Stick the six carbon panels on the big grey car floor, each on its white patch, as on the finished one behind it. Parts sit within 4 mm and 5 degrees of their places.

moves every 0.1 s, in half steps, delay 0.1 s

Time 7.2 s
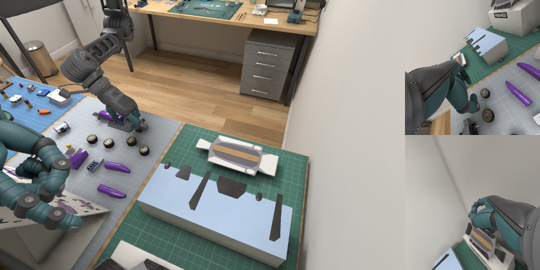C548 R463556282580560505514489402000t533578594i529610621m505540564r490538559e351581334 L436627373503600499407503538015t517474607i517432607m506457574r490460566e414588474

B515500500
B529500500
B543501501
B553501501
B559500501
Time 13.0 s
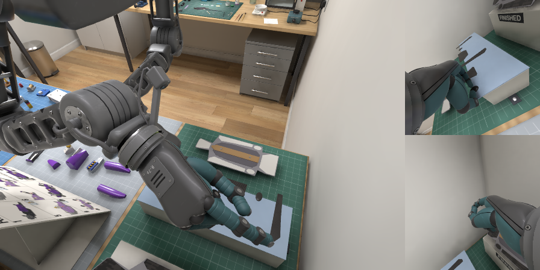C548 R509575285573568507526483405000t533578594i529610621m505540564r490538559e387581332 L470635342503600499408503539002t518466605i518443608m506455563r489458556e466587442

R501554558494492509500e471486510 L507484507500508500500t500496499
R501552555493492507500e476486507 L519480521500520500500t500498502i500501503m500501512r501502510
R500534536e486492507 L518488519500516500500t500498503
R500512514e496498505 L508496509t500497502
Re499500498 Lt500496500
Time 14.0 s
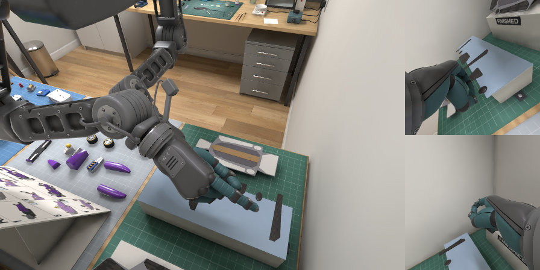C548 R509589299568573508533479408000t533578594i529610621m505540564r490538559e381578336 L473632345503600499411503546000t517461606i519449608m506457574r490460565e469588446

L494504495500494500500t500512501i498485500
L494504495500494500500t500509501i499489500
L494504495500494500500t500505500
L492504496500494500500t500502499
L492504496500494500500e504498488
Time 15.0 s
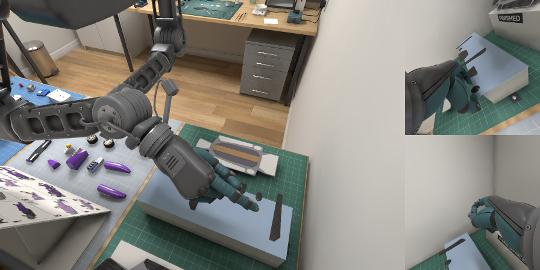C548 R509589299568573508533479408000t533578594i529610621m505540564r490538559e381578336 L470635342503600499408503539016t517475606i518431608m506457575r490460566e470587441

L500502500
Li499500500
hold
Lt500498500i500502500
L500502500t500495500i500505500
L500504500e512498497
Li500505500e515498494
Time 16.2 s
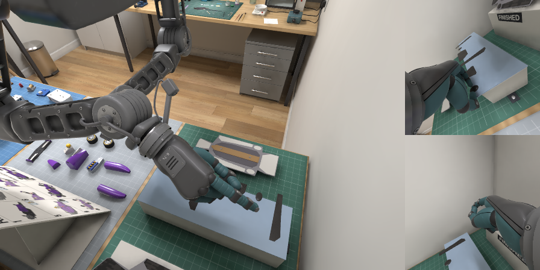C548 R509589299568573508533479408000t533578594i529610621m505540564r490538559e381578336 L470635342503600499408503539007t517470606i518440607m506457575r490460566e473587440

Li500505500
Li500505500
Li500504500
Lt501500500i500500501
Lt500496499i500501499m500500499r500500499
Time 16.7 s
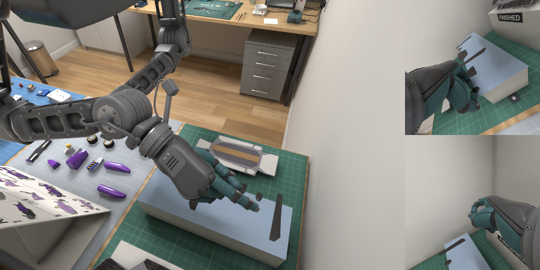C548 R509589299568573508533479408000t533578594i529610621m505540564r490538559e381578336 L470635342503600499408503539006t517472606i519446608m506457574r490460566e473587440

Lt501494498i501503498m500500497r500500497
Lt501494498i501505497
Lm500500497r500500497
L503502501m500500497r500500497e512498497
L503502501m500500497e514498495
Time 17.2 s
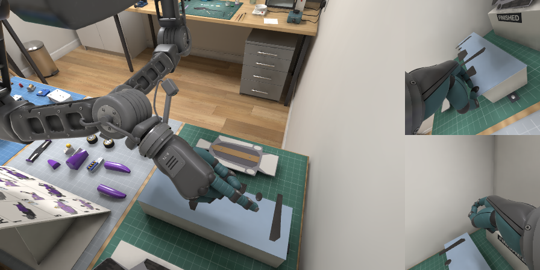C548 R509589299568573508533479408000t533578594i529610621m505540564r490538559e381578336 L469635342502600499408503539004t517469607i519443608m506457571r490460563e473587440

L503500501m500500497r500500497e508500497
L503498501
L503496501t500497497m500500497r500499497
L502492499
L502490499t499499498m500500497r500499498
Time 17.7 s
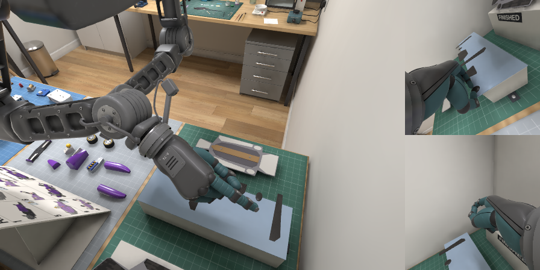C548 R509589299568573508533479408000t533578594i529610621m505540564r490538559e381578336 L470635342503600499408503539004t518469607i518443608m507457567r490459559e475587440

R496510512497496502500 L508486509500510500500t499501499i501504498m500499498r500499498
R492524527493492507500 L523482526500522500500m500499499r500499500
R489536544491490511500 L542488527501536502500m500499501
R487542552487486513500 L561496514500546500500m500500502r500500502
R485546556487484516500 L576504501502554499500e597476543
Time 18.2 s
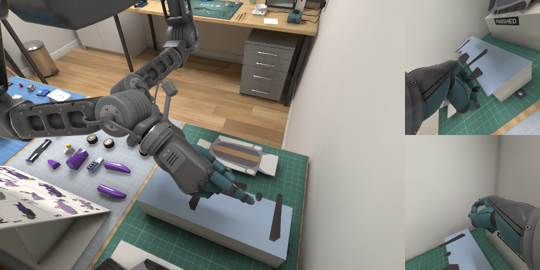C548 R507593304564576508538477411000t533578594i529610621m505540564r490538559e378576338 L474631346502600499415502553006t518471607i519444608m507456565r490458557e482587447

R486548558487484516500 L584510496502558499500e604466535
R487550560485484517500 L589512492500560500500t499498499i500504498e602458532
R490554563485482517500 L588514493500560500500t500497498m500500499e597452525
R494556565484480519500 L586514492501560502500i501505497m500500498r500500499e595444515
R496560568482480520500e504502499 L588516491501560502500t500496498r499499498e593434504
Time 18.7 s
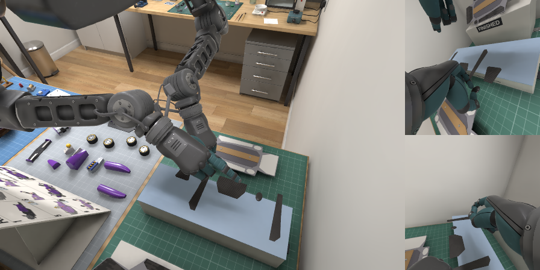C548 R503607320551586506555473421000t533578594i529610621m505540564r490538559e374574342 L496634345503600498454503589005t517470607i519444608m507456566r490458559e508577456

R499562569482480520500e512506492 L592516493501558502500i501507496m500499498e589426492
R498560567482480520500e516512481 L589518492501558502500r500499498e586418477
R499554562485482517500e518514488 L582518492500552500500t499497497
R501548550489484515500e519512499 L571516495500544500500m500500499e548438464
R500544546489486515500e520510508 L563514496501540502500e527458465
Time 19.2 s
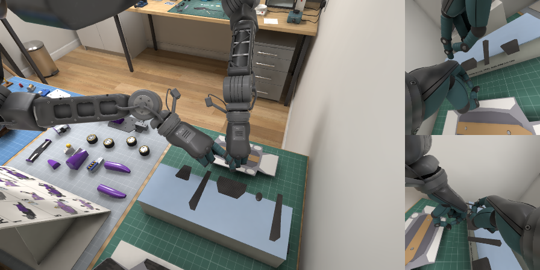C548 R502623337535594499573472437000t533578594i529610621m505540564r490538559e377576341 L520638343502600497505503600005t518469607i518444608m507455563r490457556e531558453

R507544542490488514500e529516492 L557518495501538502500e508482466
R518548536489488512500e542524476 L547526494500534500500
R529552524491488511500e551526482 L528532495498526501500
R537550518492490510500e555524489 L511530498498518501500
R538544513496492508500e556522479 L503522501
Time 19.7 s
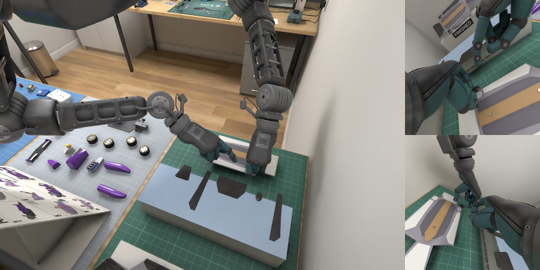C548 R505635347524597492583476449000t533578594i529610621m505540564r490538559e386581339 L534644342501600497535503594005t518469607i518444609m507455563r490457556e533555444

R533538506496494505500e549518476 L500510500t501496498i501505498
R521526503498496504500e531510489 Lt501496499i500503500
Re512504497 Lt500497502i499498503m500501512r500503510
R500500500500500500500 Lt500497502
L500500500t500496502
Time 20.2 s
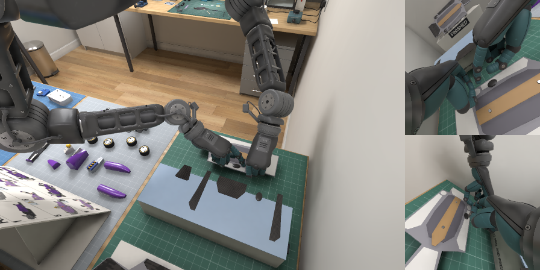C548 R512644350519598490586478454000t533578594i529610621m505540564r490538559e396584335 L534647342501600497538503592000t518464605i520451606m507456565r490458557e531556442

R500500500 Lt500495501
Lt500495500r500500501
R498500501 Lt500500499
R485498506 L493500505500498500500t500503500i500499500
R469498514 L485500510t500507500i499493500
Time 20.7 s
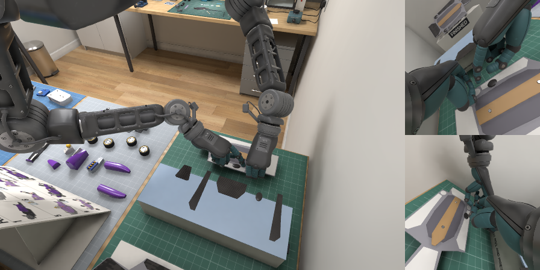C548 R512644350520598490586478454000t533578594i529610621m505540564r490538559e396584335 L534647342501600497538503592000t517460607i519448608m507456574r490460566e531556442

R458498519501500502500 L479502515501496502500t500510501i498488500
R456498518 L481502515499494503500t500509500i498488500
R458498517 L480500514i499493500
R458498517 L479500515501496502500
R472498512 L480500514501494502500
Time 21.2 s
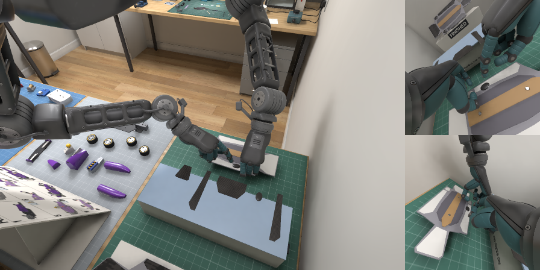C548 R502643354519598490586479454000t533578594i529610621m505540564r490538559e388581337 L529647345500600496535504594010t517471607i517435608m507456575r490460566e532556447

R489500505 L482500512
L483504511500498500500
L485508506
L488512503
L494512502
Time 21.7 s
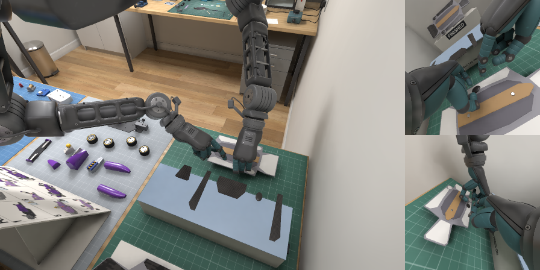C548 R498643355519598490586479454000t533578594i529610621m505540564r490538559e385580337 L524648348499600497532504595011t517472607i517435608m507456575r490460566e532557450

hold
hold
hold
Lt501495500i501505500
hold
L499502498t500495500i500505500
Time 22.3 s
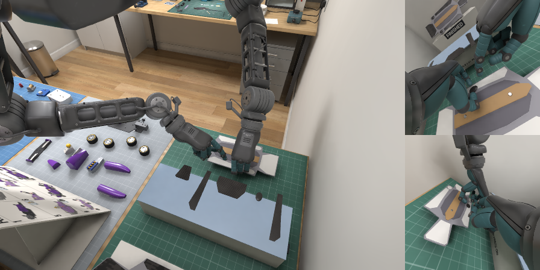C548 R498643355519598490586479454000t533578594i529610621m505540564r490538559e385580337 L524649349499600497532503595008t518470606i518437608m507456574r490460566e532557450

Li501505500
Li501505500
Lt500501500i501506499
L501502502502500499500t500503500i500505500
Li500505500
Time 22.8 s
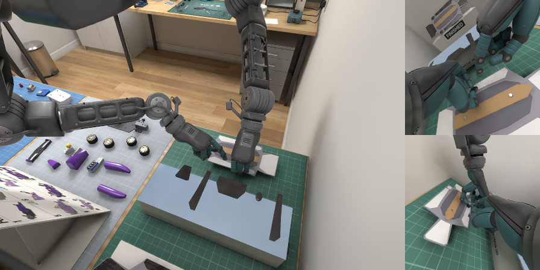C548 R498643355519598490586479454000t533578594i529610621m505540564r490538559e385580337 L523649348499600497532503595002t517468606i519445608m507456575r490460566e531557450

Lt500499500i500501500
Lt500496499i500502499m500500498r500500499
Lt501494498i501503498m500500497r500500497
Lm500500497
Lt500497499i500503499m500500497r500500497
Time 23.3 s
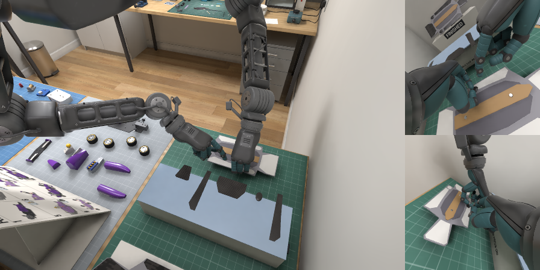C548 R498643355519598490586479454000t533578594i529610621m505540564r490538559e385580337 L524649348499600497532503595000t518464605i519448606m507456572r490460564e532557450

Lt500498500i500502500m500500497r500500497
R498500501
R492500503 L500498500i500499501m499500500r500500499e505494497
R486500507501500502500 L500496500t500500501i500496501m499500502r500500503
R481500508 L500494500i499494501r500500505
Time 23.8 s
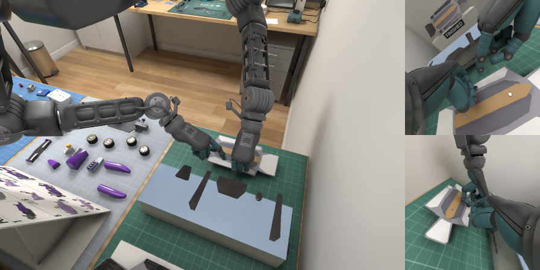C548 R497643356519598490586479454000t533578594i529610621m505540564r490538559e384580337 L524649348500600497532503595000t518463605i520449606m506456570r490460561e532556450

R481500508 L496492501i499495501m500500502
R481500508e489494495 L485492506m500500502
R483500507 L474496511m500500502
R489500505 L475500510m500500502
R495500503 L483504507
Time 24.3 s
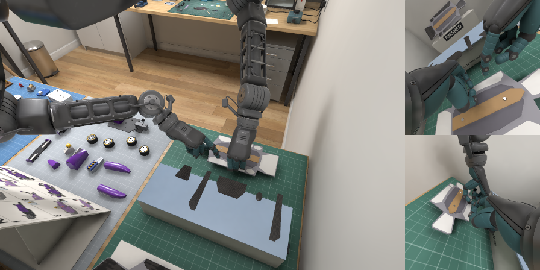C548 R492643357518598490586479454000t533578594i529610621m505540564r490538559e381578337 L520647350499600497532503595000t518463606i519443608m506456573r490460566e533556451

L494506502
L500508500
hold
hold
hold
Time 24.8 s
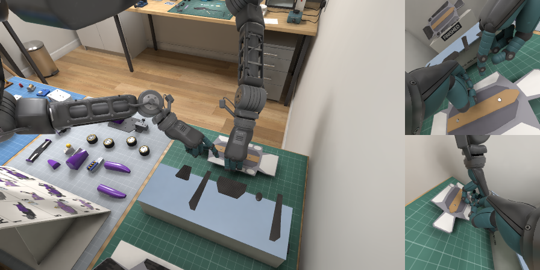C548 R492643358518598491586479454000t533578594i529610621m505540564r490538559e381578337 L519649350499600497532503595000t518463606i519443608m506456574r490460566e532556452

L504500499497500502500
L511500498
L512502497497500502500
L509500496
L509500499
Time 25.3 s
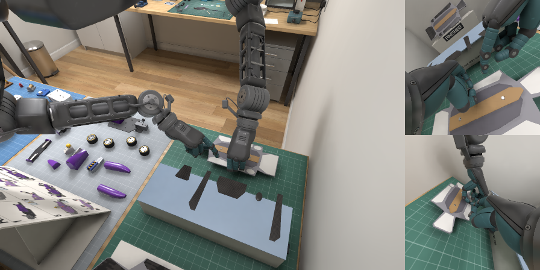C548 R492643358518598491586479454000t533578594i529610621m505540564r490538559e381578337 L521649350498600495532506594000t518463606i519443608m506456574r490460566e532557452

L508500497
hold
hold
L501500502
hold
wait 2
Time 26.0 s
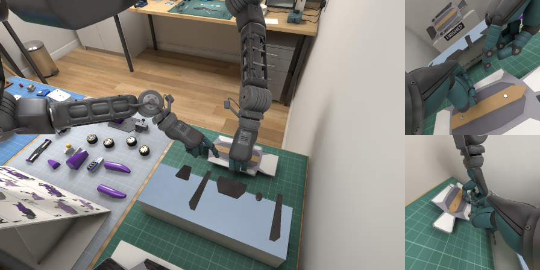C548 R492643358518598491586479454000t533578594i529610621m505540564r490538559e381578337 L522649349498600495532506594000t518463606i519443608m506456574r490460566e532557451

L494500502
L489500505
L487502506
L491502504
L494502502
hold
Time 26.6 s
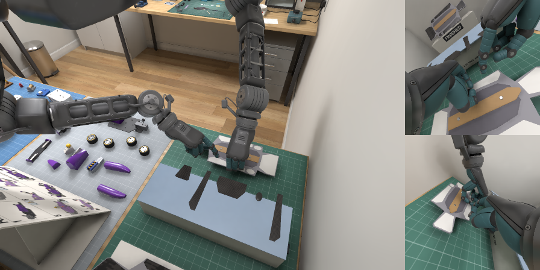C548 R492643358518598491586480454000t533578594i529610621m505540564r490538559e381578337 L520649350498600495532505594000t518463606i519443608m506456574r490460566e532557452

hold
hold
L504500499503500498500
L508500497505500497500t499500501
L509500496
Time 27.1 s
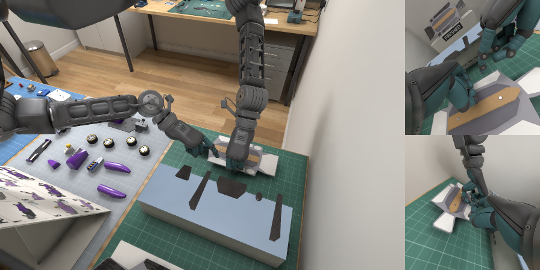C548 R492643358518598491586479454000t533578594i529610621m505540564r490538559e381578337 L520649350499600496532504595000t518462606i519443608m506456574r490460566e532557452

L511500498
L511500498
L508502497
L504502499t500501500
hold
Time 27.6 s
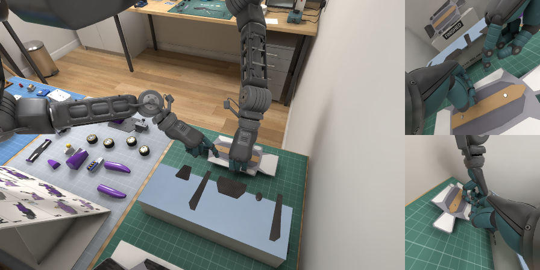C548 R492643358518598491586479454000t533578594i529610621m505540564r490538559e381578337 L522649350499600497533503595000t517462606i519443607m506456574r490460566e532556451

L502502499
hold
Lt500496500i500504501
L496500501
L489500502
L486502505t500496500i500503500
L486502505t500499499i500502499e503496501
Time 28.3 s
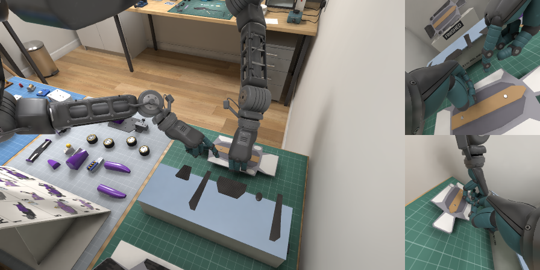C548 R492643358518598491586479454000t533578594i529610621m505540564r490538559e381578337 L521649350499600497532503595000t517460606i519447608m506456574r490460566e532557451

L492504503t501496497i501505497m500500497r500500497
L500506500t501496497i501506496
L503504498t501495497m500500497r500500497
L506502498t501494497i501506497m500500497r500500497
L508502497m500500497r500500497
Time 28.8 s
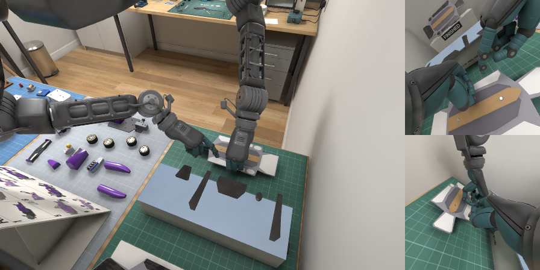C548 R492643358518598491586479454000t533578594i529610621m505540564r490538559e381578337 L520649350499600497532503595000t518459605i519448607m506456571r490460563e532556451

L509502496m500500497r500500497
L512502497m500500497r500499497
R502500499 L514502495m500500497
L515502494t499495497i501504498m500500497r500499497
L515504494m500500497r500499498
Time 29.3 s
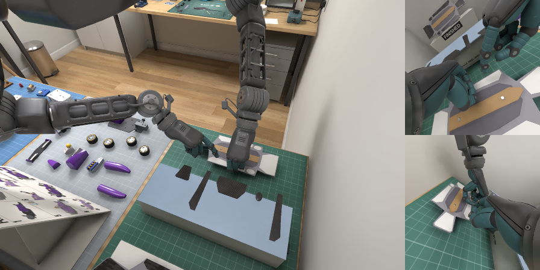C548 R492643358518598491586480454000t533578594i529610621m505540564r490538559e381578337 L520649350499600497533503594000t520459605i519449606m506456566r490459558e532556450

L514504495t499495498m500499498
Lm500499498r500499499
hold
hold
L499500503t500494498i500505499
L497498502
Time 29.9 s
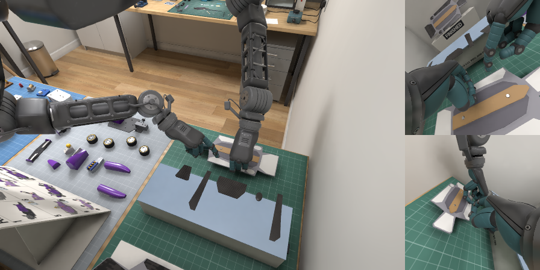C548 R492643358518598491586479454000t533578594i529610621m505540564r490538559e381578337 L522649349499600497532503595000t518459605i520449606m506455563r490457556e532556450

L491498504
L487500506i501505497
L489502505
L492504503t501493497
L496506501
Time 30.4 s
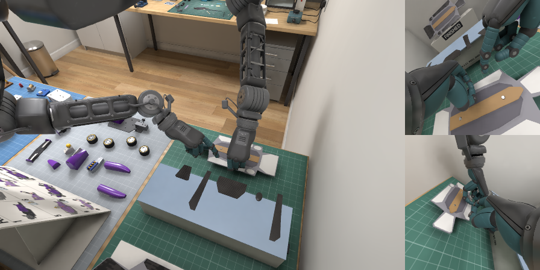C548 R492643358518598491586480454000t533578594i529610621m505540564r490538559e381578337 L520649350499600497533503595000t518459606i519449607m506455562r490457556e532556451

L498508501
L498510501t501494497
hold
L498510501t501495497i501504498
hold
L498510501
hold
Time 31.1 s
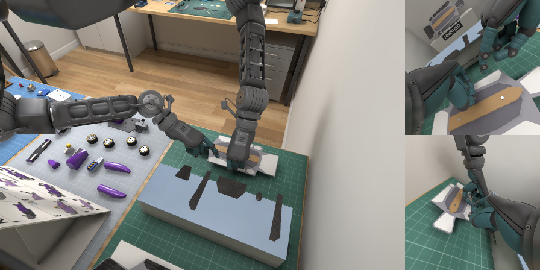C548 R492643358518598491586479454000t533578594i529610621m505540564r490538559e381578337 L520649350499600497532503595000t518460605i520449606m506455562r490457556e532556451

hold
L500508500t501495498i501503499
L502508499
L504508499t500496498
L506508498i500503499
L508508497
Lt500496499
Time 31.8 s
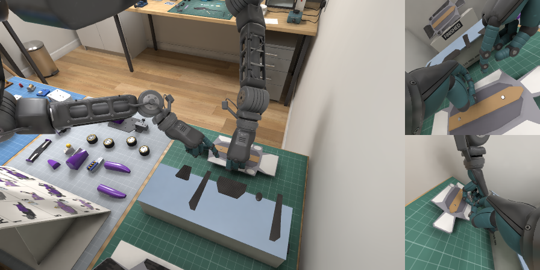C548 R492643358518598491586480454000t533578594i529610621m505540564r490538559e381578337 L520650350499600497532503595000t518459604i521449606m506455562r490457556e532556450

L509508499t500495499
L511508498i500504499
L511508498
L510508500
hold
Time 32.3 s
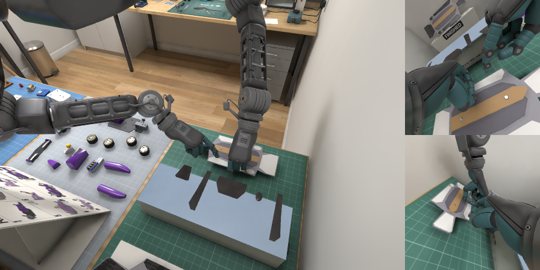C548 R492643358518598491586479454000t533578594i529610621m505540564r490538559e381578337 L521650349499600497532503595000t518459603i521449606m506455562r490457556e532557450

Lt500495499
Lt500494500i499505499
hold
L507508503
L507504503t501498500i501502499m500500502r500501502
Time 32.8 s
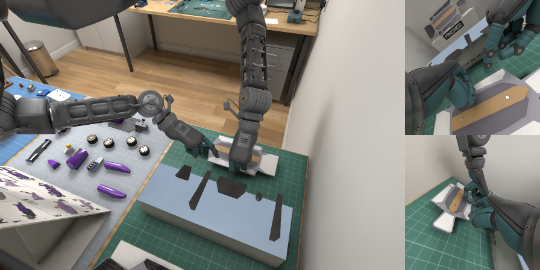C548 R492643358518598491586480454000t533578594i529610621m505540564r490538559e381578337 L522649348499600497532504595000t517458604i519448606m506455562r490457556e532556450

L507500503t500504501i499496500m500501507r500502506
L505496504t500508502i499492501m500500507r500503507
L504492502t500509502m500501509r500502507
L503492498t500506501i499495501r500500505
L504496499
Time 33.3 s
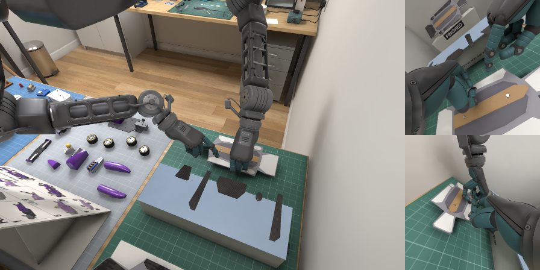C548 R492643358518598491586480454000t533578594i529610621m505540564r490538559e381578337 L523648349499600497532503595002t517466606i518441608m506456571r490460564e532556450

L506498501m500500502
hold
hold
hold
L500506500
L500510500
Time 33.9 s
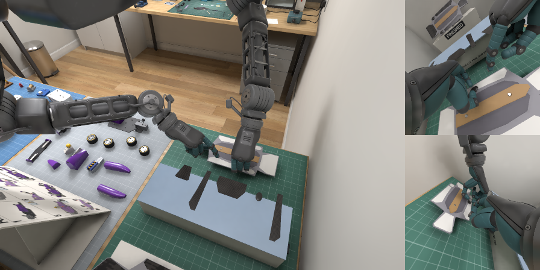C548 R492643358518598491586479454000t533578594i529610621m505540564r490538559e381578337 L524648349499600497532503595004t517467606i518439608m507456574r490459566e533556450

L498512501
L500508500
L498508501
Lt500500501
hold
L499506503
